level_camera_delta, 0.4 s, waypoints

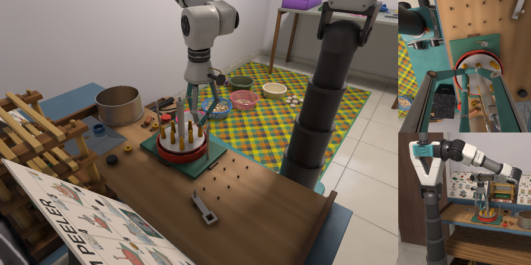R -4 444 643, 0 100 0, -98 0 -21, 0, tips 0 -5 200, 6 3 200, -6 4 200. Base. Camera 567, -1 60 80, 100 2 0

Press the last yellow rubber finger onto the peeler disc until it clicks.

R501510502500500500501t500511496i487492494m512493495 B500500500
